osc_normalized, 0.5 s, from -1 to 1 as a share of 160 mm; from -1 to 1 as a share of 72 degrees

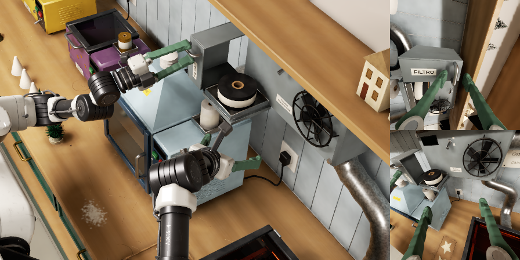R 650 -231 526, 75 40 -52, 47 -88 0, 124. L 730 115 565, 96 -15 24, -24 -3 97, 42. Camera -34 -1066 1650, 40 59 -70, 85 -53 4

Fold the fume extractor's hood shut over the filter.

[-0.005, -0.003, -0.001, 0.000, 0.000, 0.000, -1.00, 0.002, -0.004, 0.005, 0.000, 0.000, 0.000, 0.97]
